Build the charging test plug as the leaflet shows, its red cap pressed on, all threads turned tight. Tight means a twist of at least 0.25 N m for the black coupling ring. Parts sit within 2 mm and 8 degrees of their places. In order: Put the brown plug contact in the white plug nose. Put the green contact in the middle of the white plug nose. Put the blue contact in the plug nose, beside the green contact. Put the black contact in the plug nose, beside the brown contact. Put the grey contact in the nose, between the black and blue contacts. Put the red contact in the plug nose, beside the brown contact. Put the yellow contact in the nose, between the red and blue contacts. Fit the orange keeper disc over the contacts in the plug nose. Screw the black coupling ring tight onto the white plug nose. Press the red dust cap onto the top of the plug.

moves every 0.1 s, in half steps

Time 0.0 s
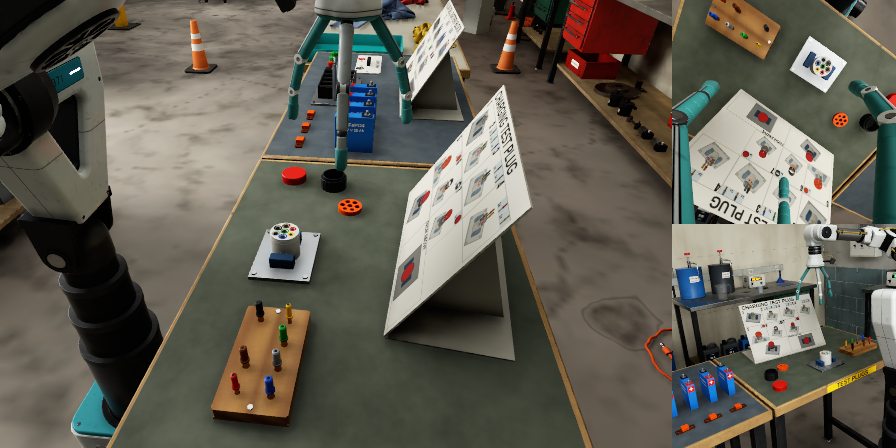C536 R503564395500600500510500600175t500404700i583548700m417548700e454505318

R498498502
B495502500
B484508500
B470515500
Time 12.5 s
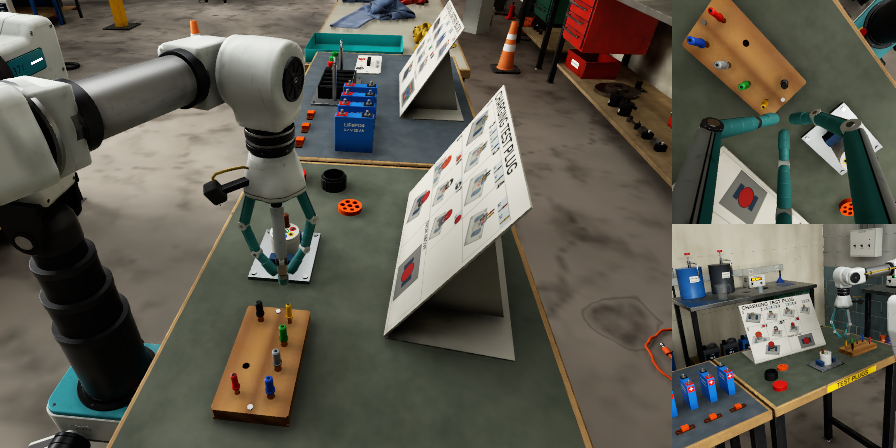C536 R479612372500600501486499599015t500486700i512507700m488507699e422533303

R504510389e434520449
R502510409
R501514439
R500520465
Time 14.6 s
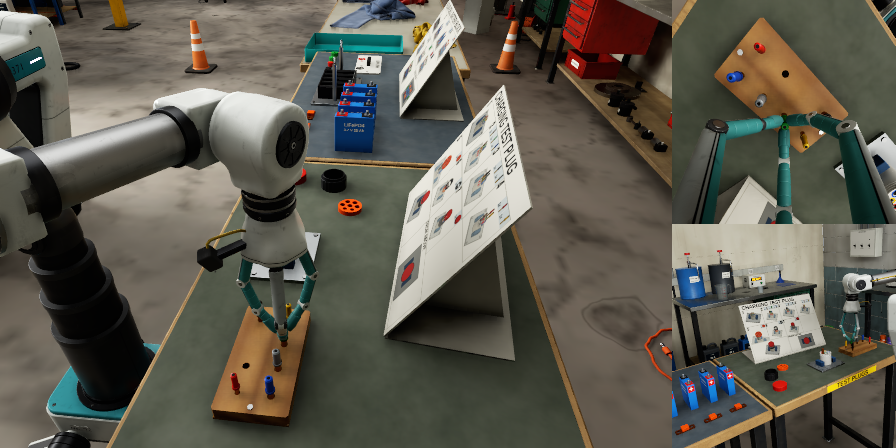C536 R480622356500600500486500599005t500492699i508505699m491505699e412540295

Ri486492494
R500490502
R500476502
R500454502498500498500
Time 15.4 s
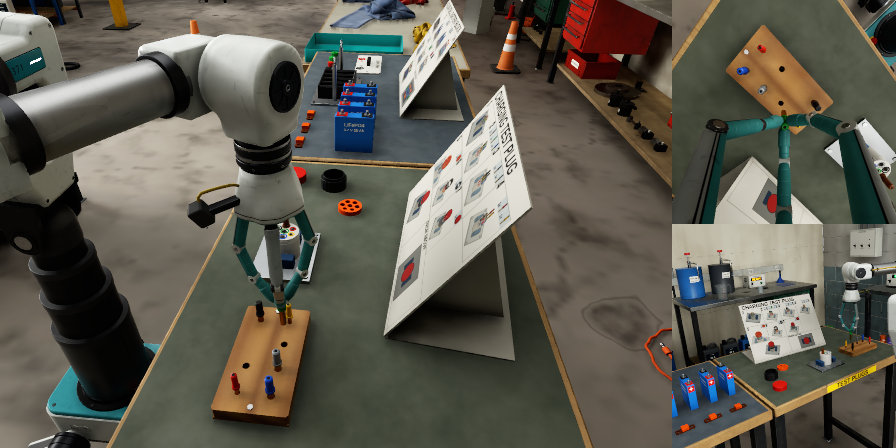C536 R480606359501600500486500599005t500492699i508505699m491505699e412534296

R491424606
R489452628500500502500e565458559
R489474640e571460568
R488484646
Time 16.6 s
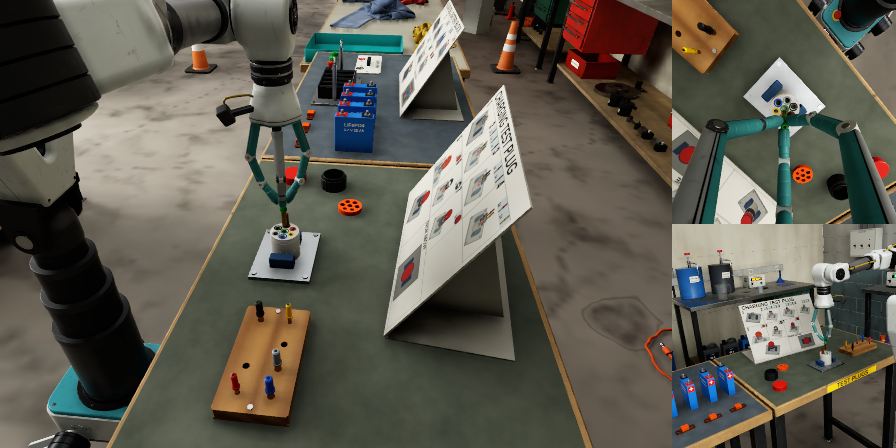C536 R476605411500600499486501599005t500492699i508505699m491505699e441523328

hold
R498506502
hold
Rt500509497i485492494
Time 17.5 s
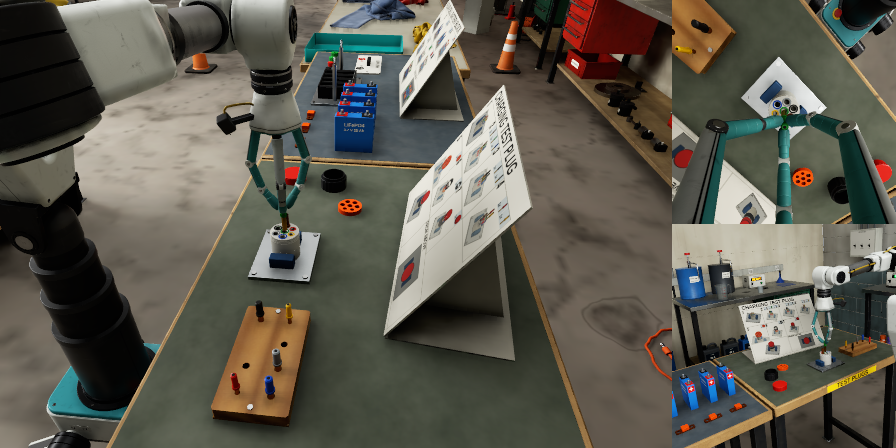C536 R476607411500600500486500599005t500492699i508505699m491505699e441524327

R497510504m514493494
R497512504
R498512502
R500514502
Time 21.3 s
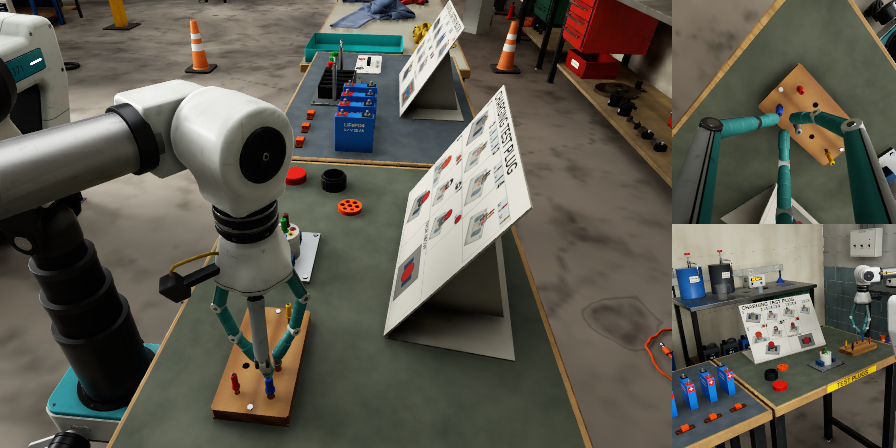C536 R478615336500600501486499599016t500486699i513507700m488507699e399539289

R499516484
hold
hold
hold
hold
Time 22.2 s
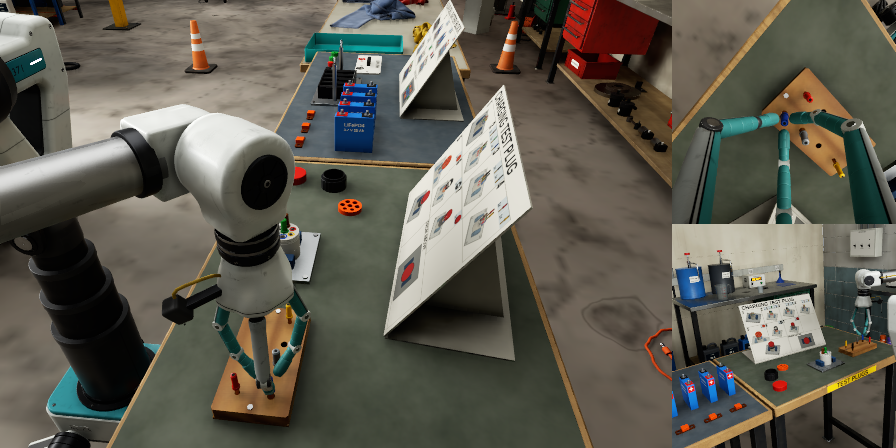C536 R478620335500600500486500599015t500486699i513507700m488507699e399541288

R497514504t500504500i495497500m504498500
Rt500504500
R498502502t500504500i495497500m504498500
Rt500501500i498499499m501499500
Rt500505498i493496497m506496497
Rt500509496i488493494m512493494
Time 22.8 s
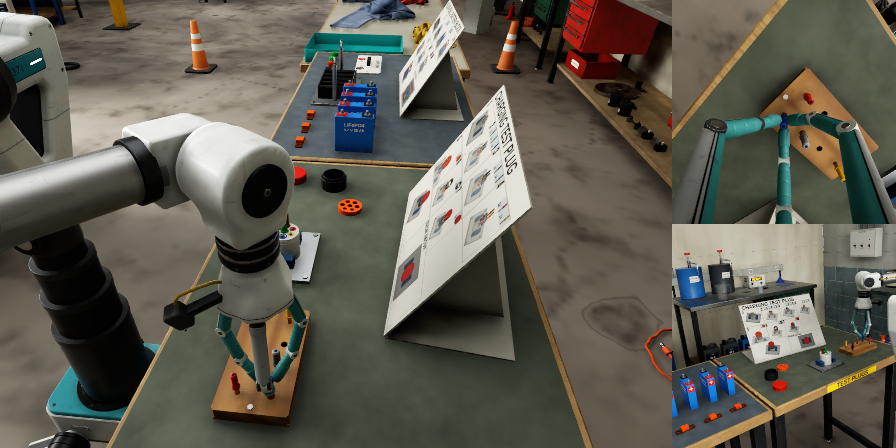C536 R478622335500600500486500599006t500490699i508505699m491505699e399542288

Rt500510496i486492494m514492494
hold
R500490502m513493495
R500478502
R499456504
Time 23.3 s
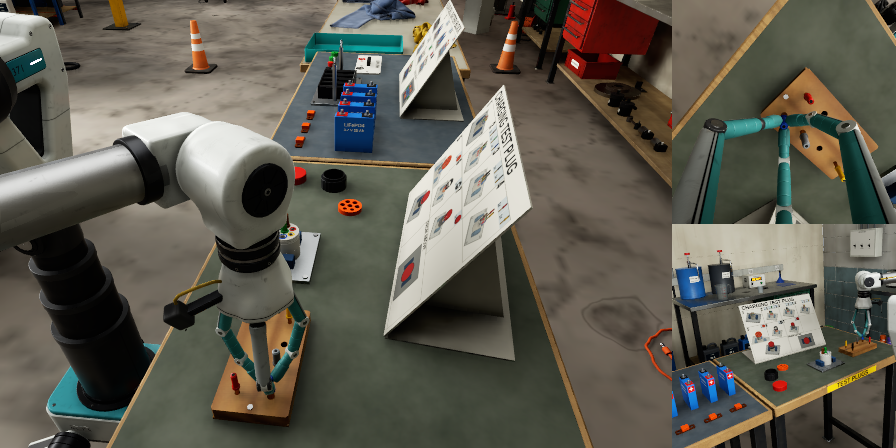C536 R478621335500600500486500599005t500491699i508504699m492505699e399542288

R497434504
R497414516
R496398532e508462510
R497402562e525454519
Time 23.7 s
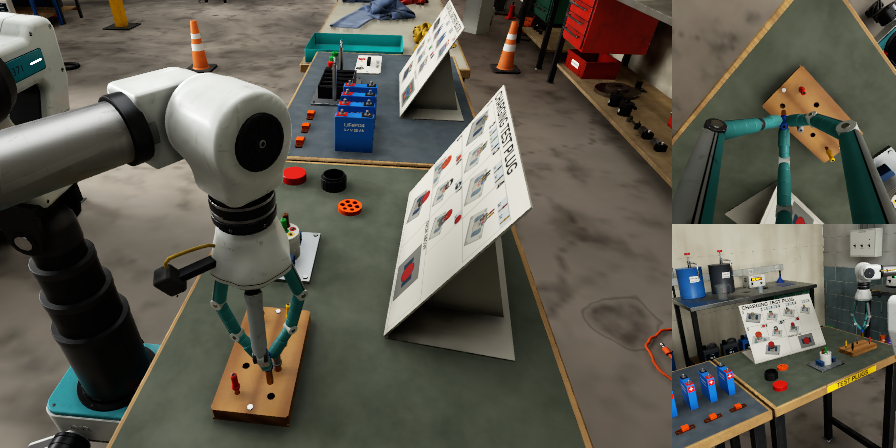C536 R478609336500600500486500599005t500491699i508504699m492505699e399538289

R495422593e542454528
R495448615e553458534
R495472629
R494484635
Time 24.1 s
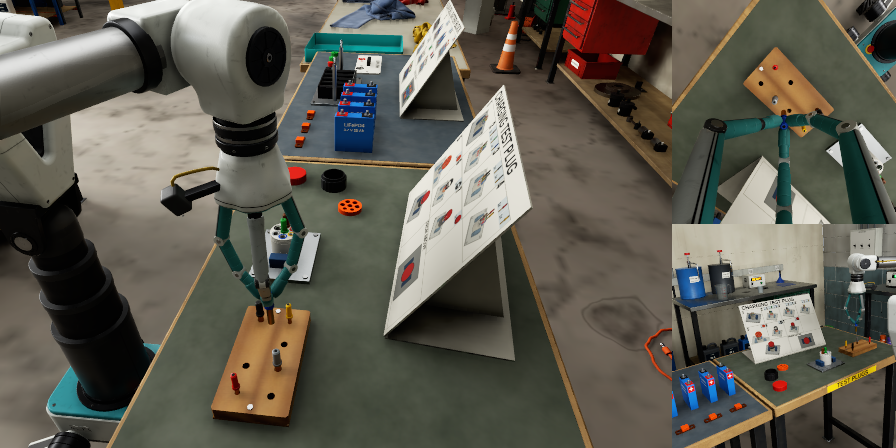C536 R477599353500600500486500599005t500491699i507504699m492505699e407530294

R493490637
R493492639e571472556
R493492639e572472562
R493492639e571470568
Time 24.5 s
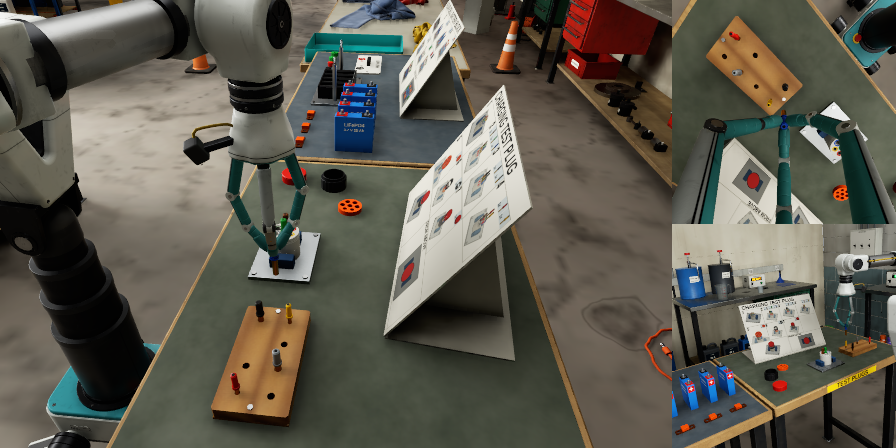C536 R477598375500600499486501599005t500491699i507504699m492505699e420525304

R493492637e570470574
R493496637
R494498635
R493514615
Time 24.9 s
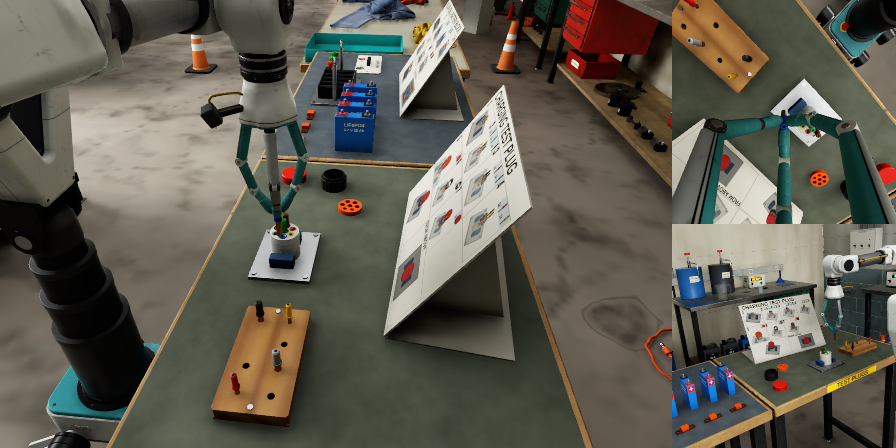C536 R476597397500600499486501599005t500491699i507504699m492505699e432520318

R495536580
R496550544e526518525
R496548520
R497534508
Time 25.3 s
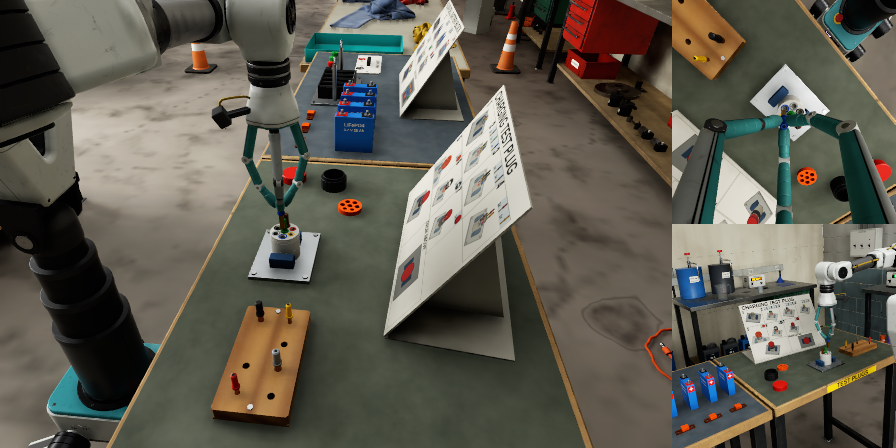C536 R476604407500600499486501599005t500491699i507504699m492505699e438522325

R497518504
hold
hold
hold
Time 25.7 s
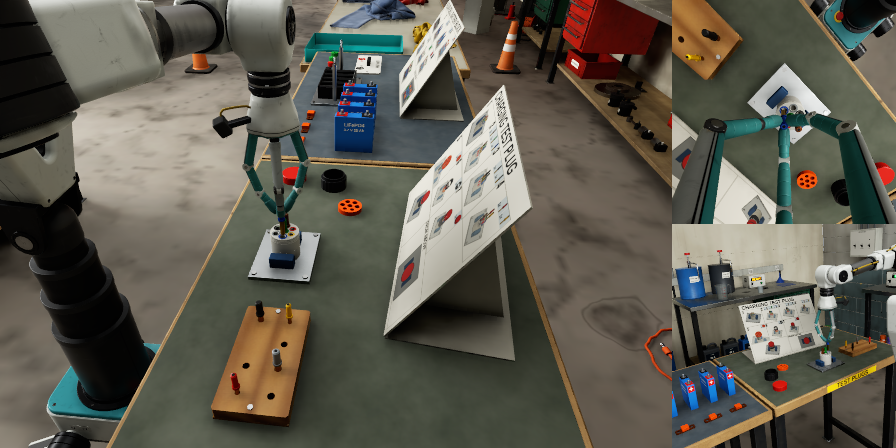C536 R476606407500600500486500599005t500491699i507504699m492505699e439523324

hold
R498500502
R497502504
R497506504
R497510504
R498512502
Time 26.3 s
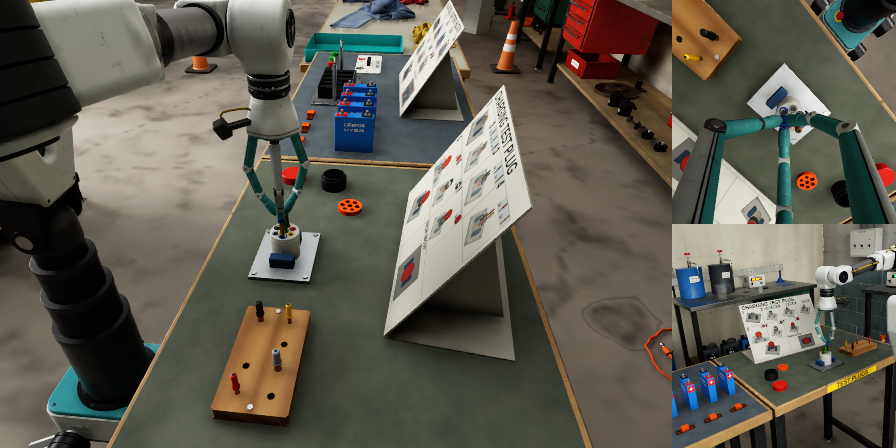C536 R475607407500600500486500599005t500491699i507504699m492505699e439523324

R498514502
R498514502
R498514502
R500512502
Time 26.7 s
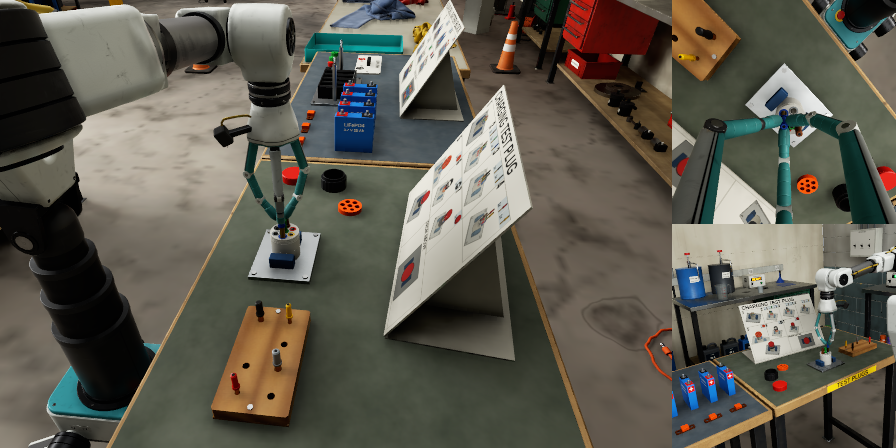C536 R475610407500600500486500599005t500491699i507504699m492505699e439525324

R500512502
R500512502
R498514502
R498514502
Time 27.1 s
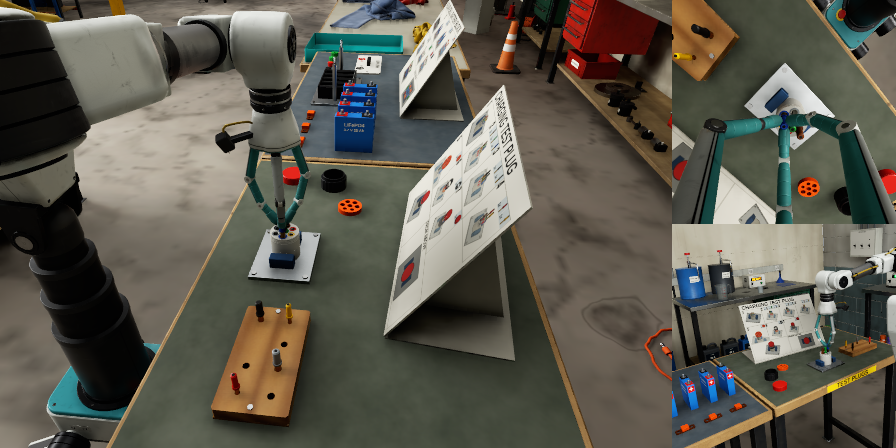C536 R476612407500600500486500599005t500491699i507504699m492505699e440526324

R498514502
R498512502
R497512504
hold
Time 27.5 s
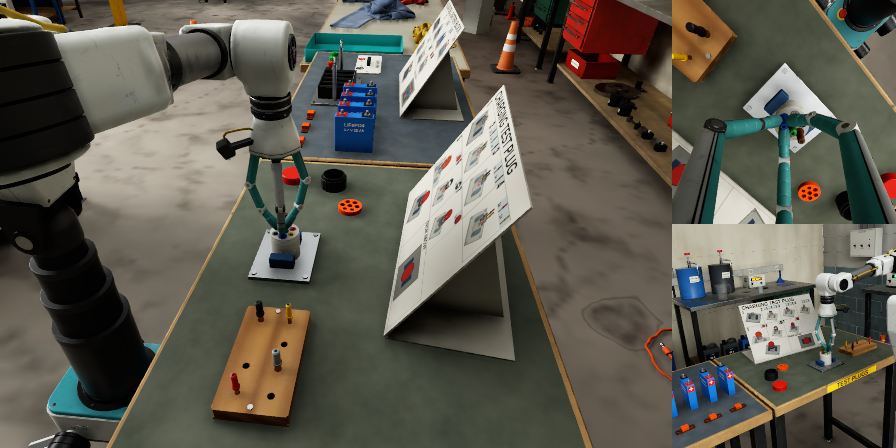C536 R476615407500600500486500599005t500491699i507504699m492505699e440527324

hold
hold
Rt500507498i490494496m510494496
R500498502t500502499i497498499m503498499
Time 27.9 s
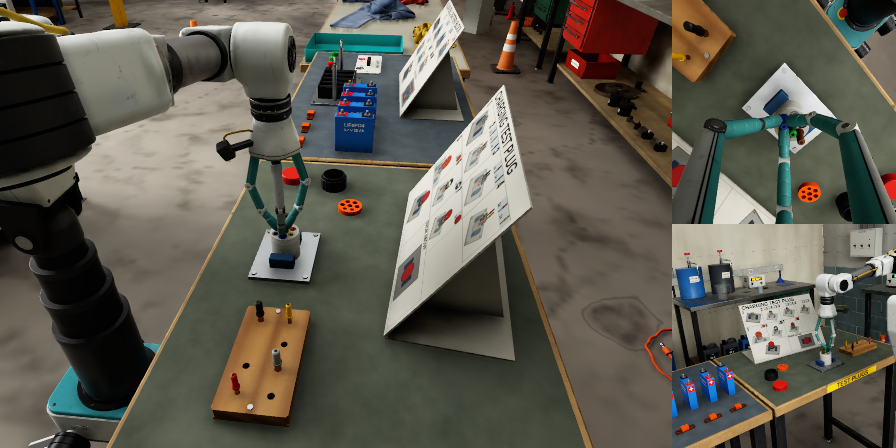C536 R475615407500600500486500599005t500491699i508504699m492505699e440528324

R500492502t500499500i501500500m499500500
R500486502
R498474498500498500500i500501500m500501500
R496466487500496500500t500499500i501501500m499501500
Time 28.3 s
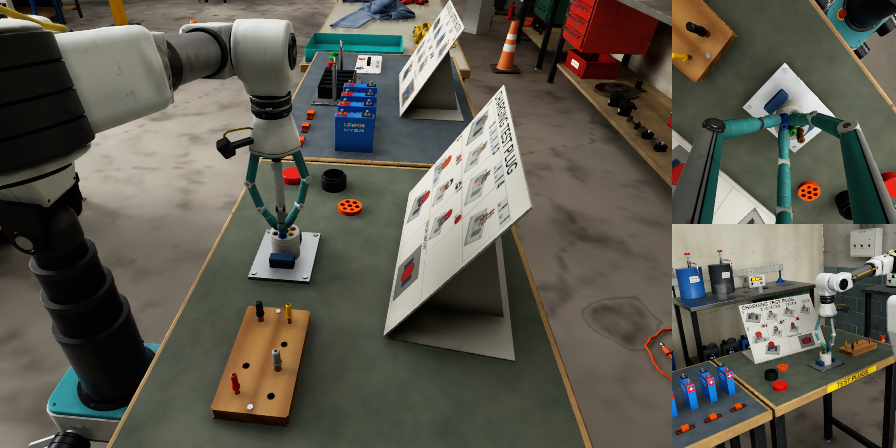C536 R476614407500600500485500599009t500489699i509505700m490506699e440527324

R493470460500492500500t500498500i502501500m498501500e468490462
R489482429500486500500e452502438
R484496399500482500500e435514419
R481506379500480500500t500499500i501501500e420522406
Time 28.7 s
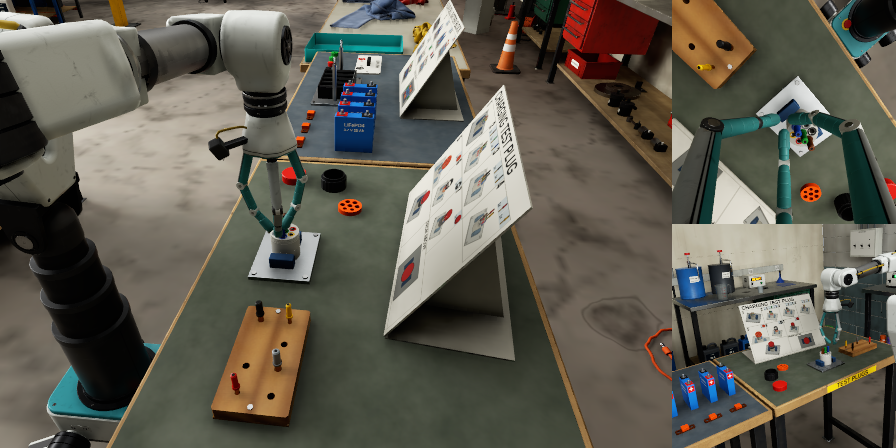C536 R474610398500600500479500598013t500487699i511506700m489507699e433527316

R479510370500478500500
R479512370500478500500t500499500i501501500
R480514385498480500500i501500500m499501500
R485514404498480500500
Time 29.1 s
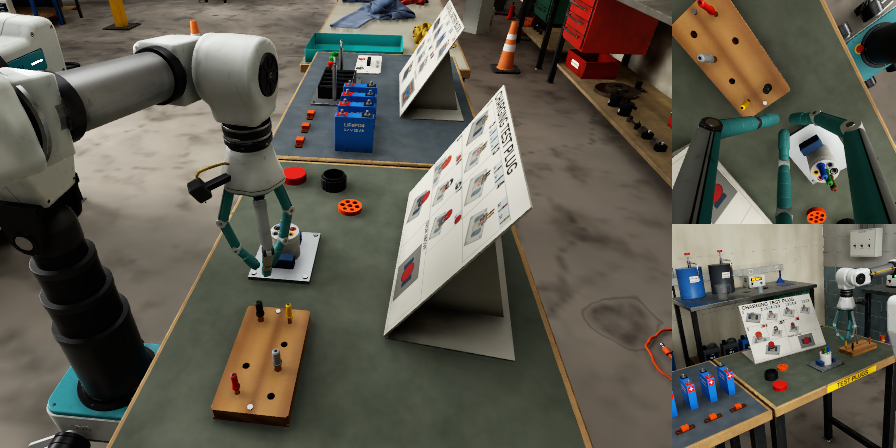C536 R471613376500600501467499595015t500486699i512507700m488507699e419532301

R489518435498484502500
R494520464
R497518485498494500500t500499501
hold
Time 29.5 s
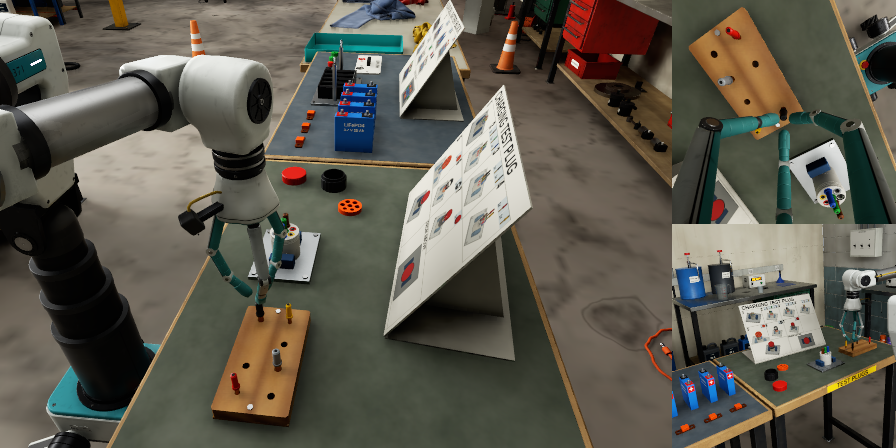C536 R470616368500600500461499592016t500486699i512507700m488507699e413535297

hold
hold
hold
hold
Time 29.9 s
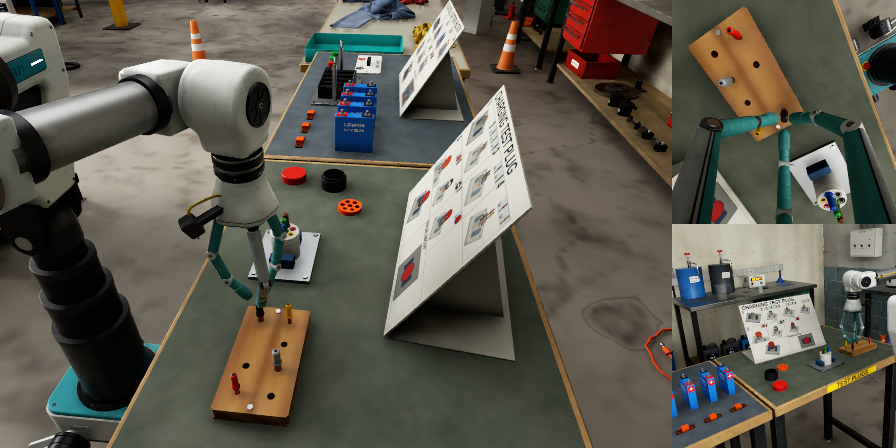C536 R470617367500600500460500592016t500485700i512507700m488507699e413536296

R498508502e498500500
R497520504
R497524504
R497520504500502500500t500504500i497498500m502499501
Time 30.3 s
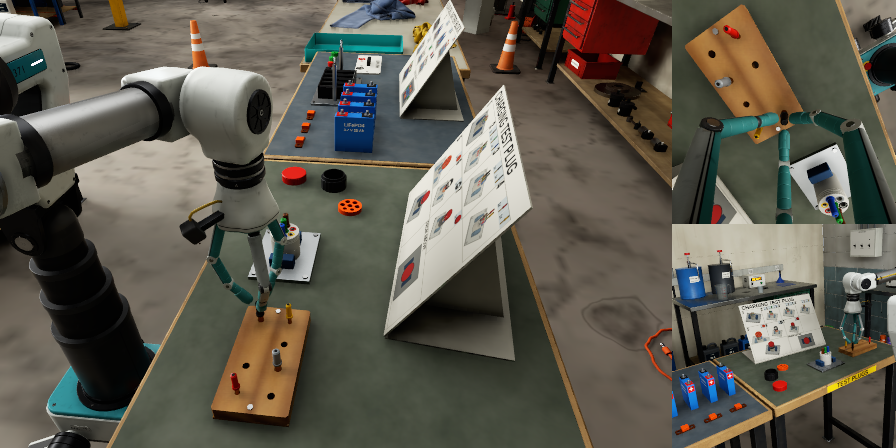C536 R470619367500600500460500592016t500485700i512507700m488507699e414536296

R498512502t500506500i495497500m504498501
R498506502t500506500m504497500
Rt500506500i495497500m506496500
Rt500503498i496498498m505497498
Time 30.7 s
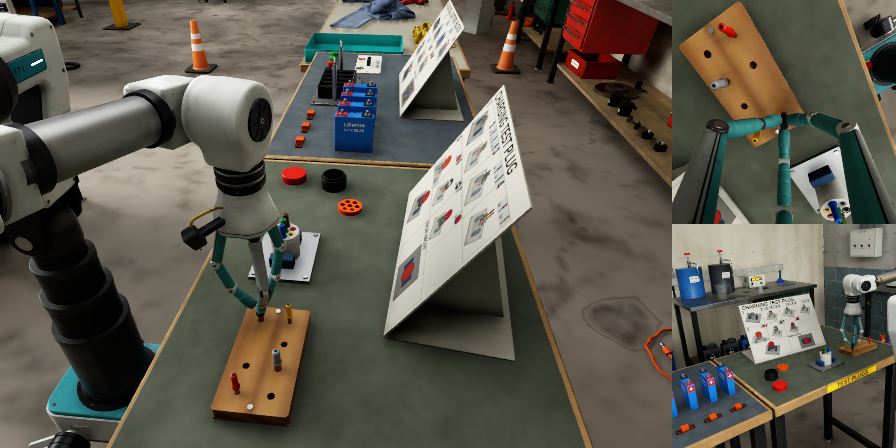C536 R470621367500600500461500592007t500491700i509505700m490506701e414537296

Rt500507497i491495496m510494496
R500500502t500510495i486492493m515491492
Rt500511496i485492494m516491493
Ri485493494
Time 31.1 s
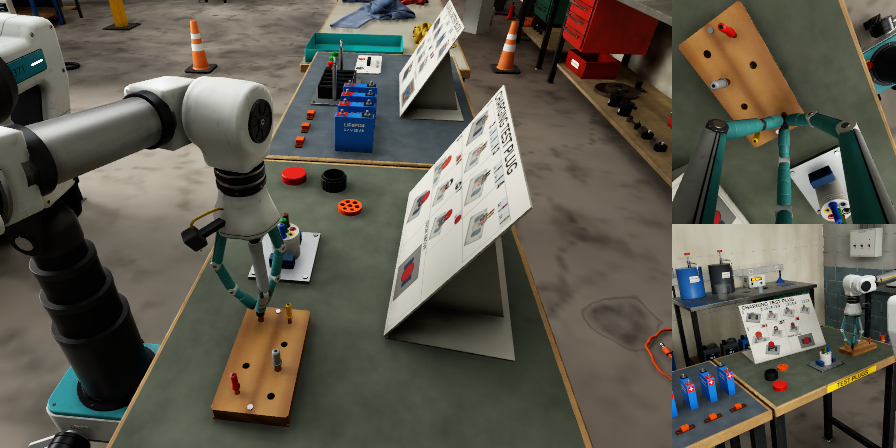C536 R470621367500600500461500592005t500492699i508504699m491505700e414537296

R497490504m515492494
R497476504
R497454504
R499428504
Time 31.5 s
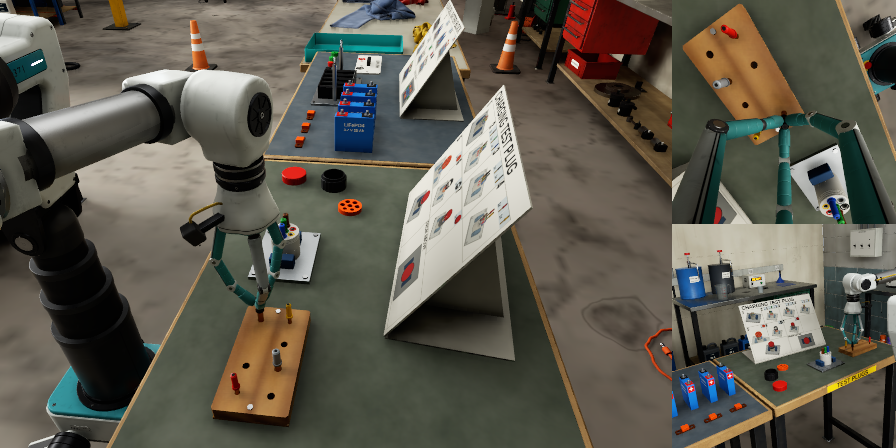C536 R470618368500600500461500592005t500493699i508504699m491506700e413536296

R501408518e500460510
R500392545e516444525
R502400580e540438546
R504424613t500509497i484494494e563446564
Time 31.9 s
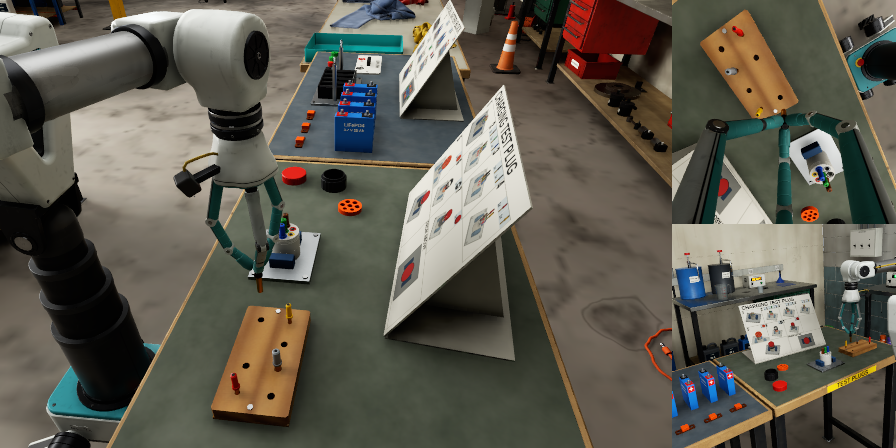C536 R471603373500600500461500592005t500493699i508504699m491506700e416527300

R506454635e579452581
R506474645500498502500
R505484649
R505490651
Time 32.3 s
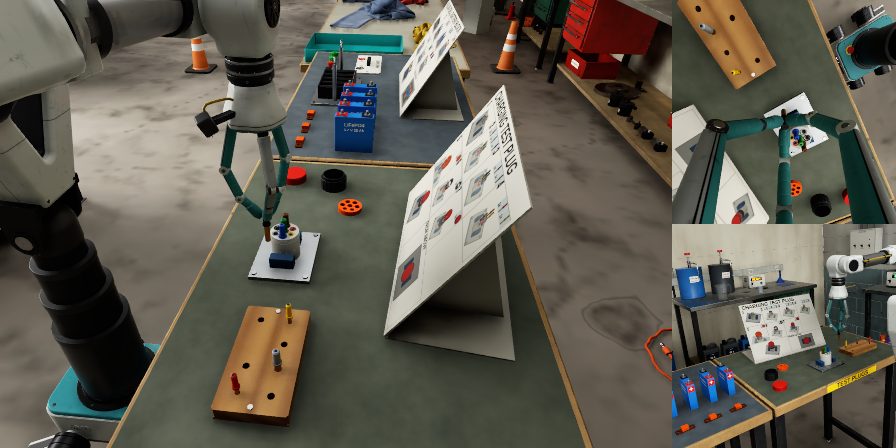C536 R472597395499600499460500592005t500493699i508504699m491506700e430520315

R505508631e567488589
R503534596e549500566
R500550557e532516536
R497550526
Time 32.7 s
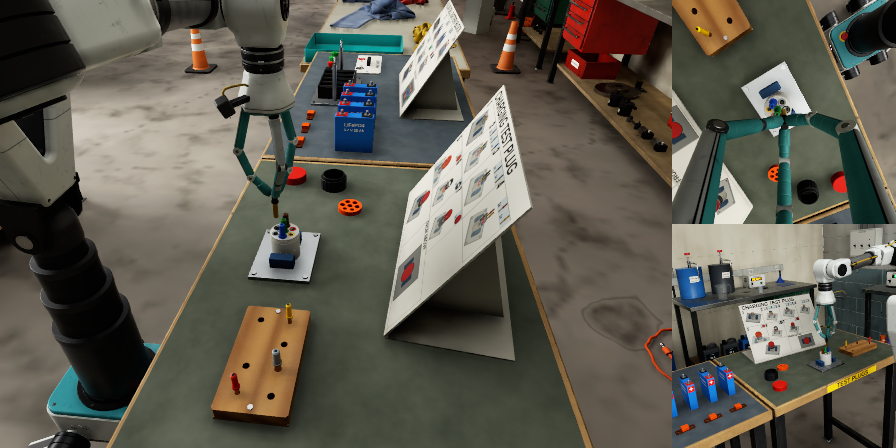C536 R473601413499600499460500592005t500493699i508504699m491506700e440519329

R496536509i484495494
R498520502
R498508502500500498500
hold
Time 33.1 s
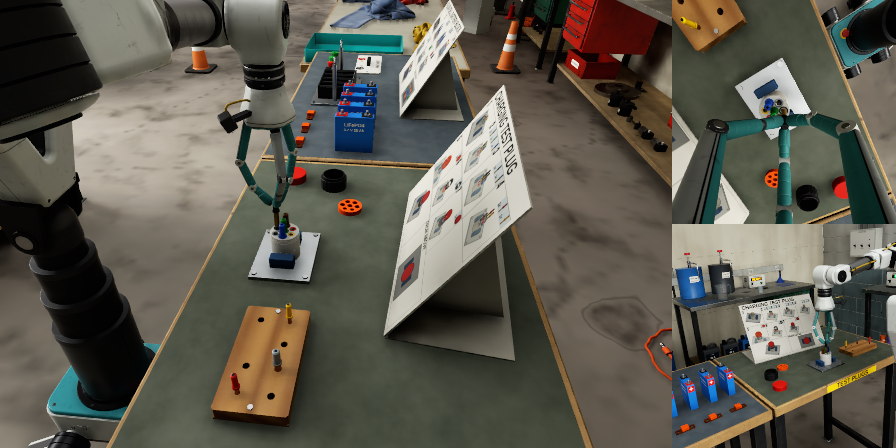C536 R473606414499600500460500592005t500493699i508504699m491506700e441521329

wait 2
Rm516492493
hold
R499502504
R499506504
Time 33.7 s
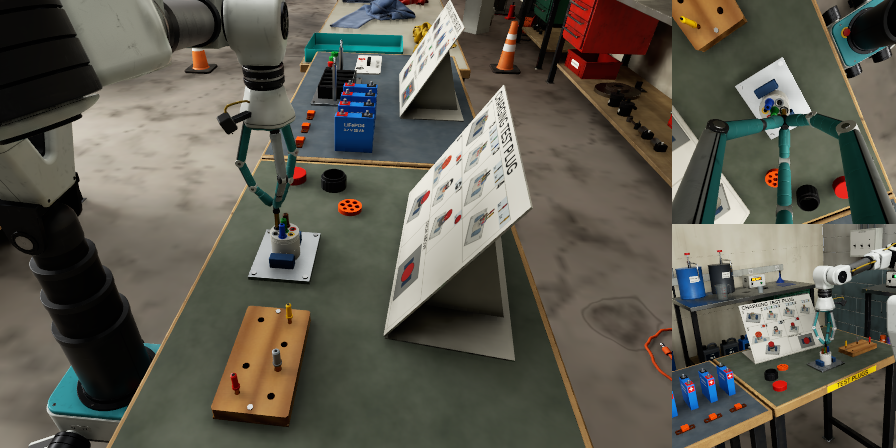C536 R473606414500600500460500592005t500493699i508504699m491506700e441521329

R499510504
R497512504
R498512502
R498514502
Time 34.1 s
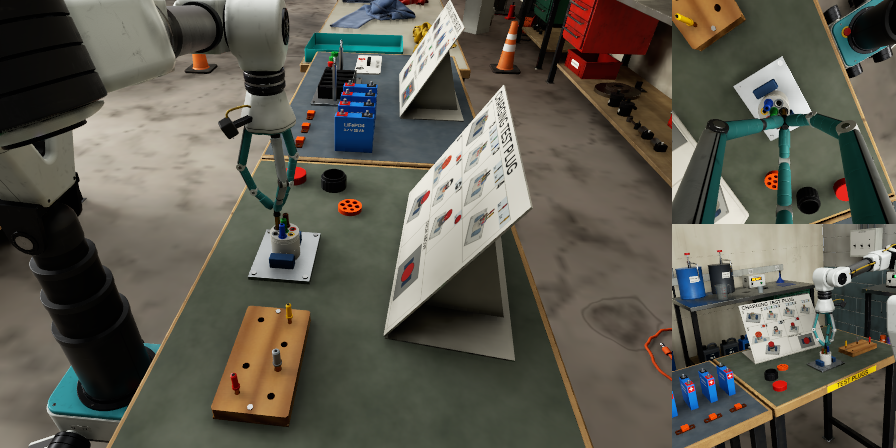C536 R473608414500600500460500592005t500493699i508504699m491506700e442522329

R498512500
R498512500
R498512500
R498514502
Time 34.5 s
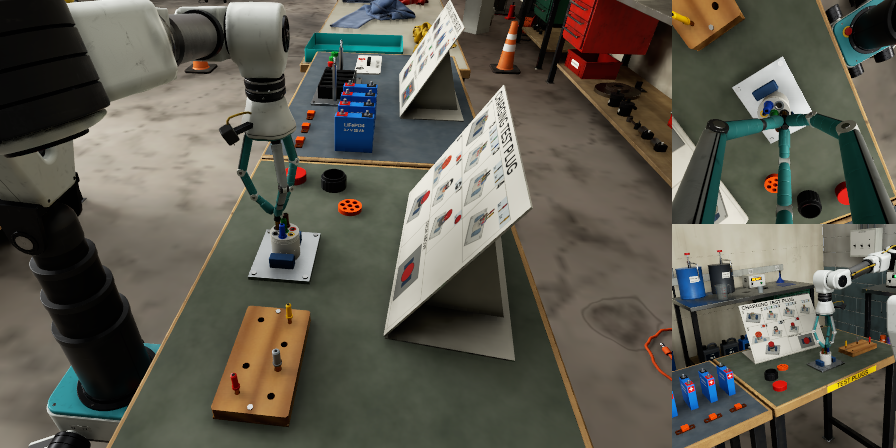C536 R473611414500600500460500592005t500493699i508504699m491506700e442524329

R498514502
R498514500
R498514500t500508498i484495494m517492493
R498514500
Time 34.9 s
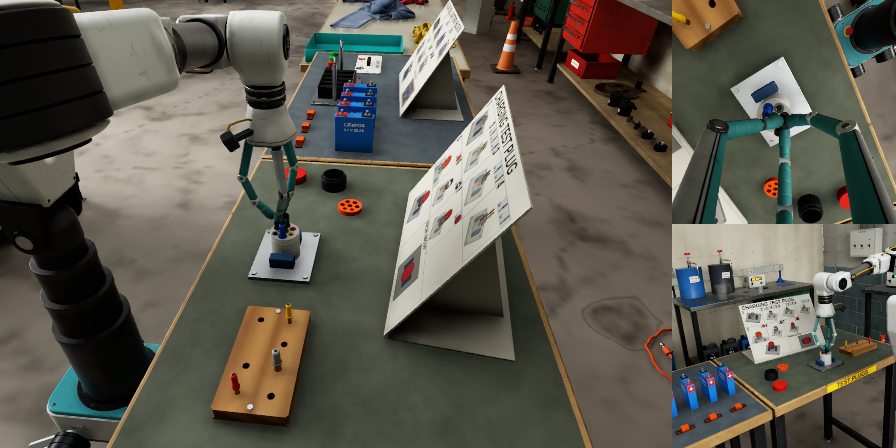C536 R473613413500600500460500592005t500493699i508505699m492506700e442525329

R498510500
R500506502
R500502502t500507497i483496493m516491493
hold
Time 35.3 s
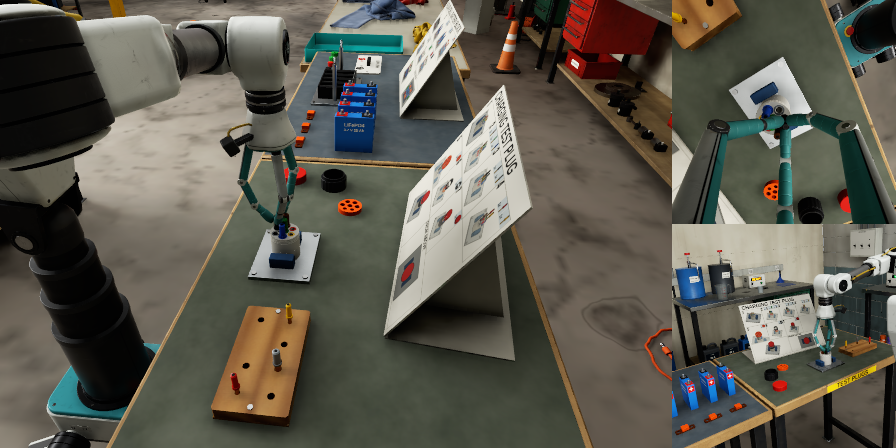C536 R473615413500600500460500592005t500493699i508505699m492507700e443526328

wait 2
R500498502t500505498i486497495m513492494
R500496502t500502499i495499498m505497498
R500492502t500499500i501500500m499500500
R500484502
